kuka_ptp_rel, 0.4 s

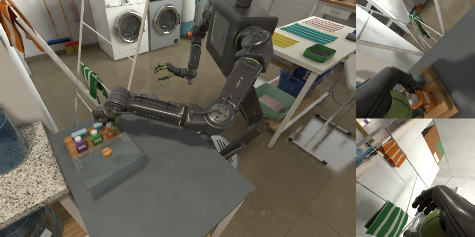R joints -5 55 -70 103 -98 -82 134, 336 -259 818, 91 -1 -42, 42 -1 91, 45, tips 15 17 125, 21 77 125, 4 77 125, -12 77 122, -28 79 110. L joints 59 45 -55 75 85 -62 -48, 594 256 920, 16 9 -98, -46 89 0, 25, tips 15 -26 124, 24 -66 125, 7 -66 125, -10 -43 56, -22 -41 51. Torso joints 447. Base. Camera 471 817 1495, -19 -69 -70, -98 20 6

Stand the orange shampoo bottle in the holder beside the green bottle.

R: PTP_REL {A1 0.01, A2 -0.06, A3 -0.01, A4 -0.12, A5 -0.03, A6 -0.01, A7 0.06}
R: GRIP(44.8)
L: PTP_REL {A1 0.06, A2 0.23, A3 -1.69, A4 -0.38, A5 0.83, A6 1.59, A7 -0.48}
L: GRIP(9.6)
